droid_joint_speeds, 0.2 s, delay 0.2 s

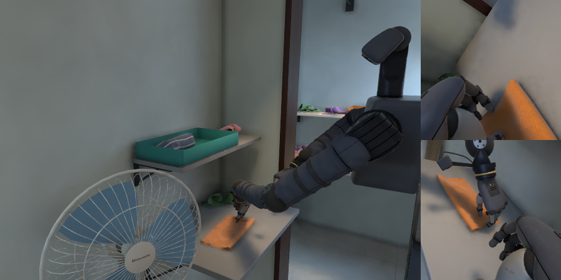R joints 72 68 -112 112 56 -10 26, 450 -211 872, 3 24 -97, 77 61 17, 33, tips 15 14 124, 15 80 125, 6 43 75, -10 40 66, -22 39 59. L joints 47 5 -67 53 65 -40 -59, 593 -70 775, 31 1 -95, -6 100 -1, 17, tips 14 -24 124, 16 -69 124, 6 -43 71, -10 -40 63, -21 -39 57. Torso joints 762. Base. Camera 19 1109 1419, 52 -83 -21, -85 -53 0

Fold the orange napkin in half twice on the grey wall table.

[0.01, -0.01, -0.02, -0.01, 0.02, 0.01, -0.01, 0.66, 0.000, 0.000, 0.000, 0.000, 0.000, 0.000, 0.000, 0.000, 0.000, 0.000, 0.000, 0.000, 0.000, 0.000, 0.000, -0.01, 0.01, 0.02, -0.04, 0.05, 0.01, -0.07, 1.00, -0.003, -0.013, 0.000, 0.001, 0.009, 0.002, 0.000, 0.000, -0.009, 0.001, 0.001, -0.008, 0.000, 0.000, 0.000, 0.000, 0.000, 0.000, 0.00]
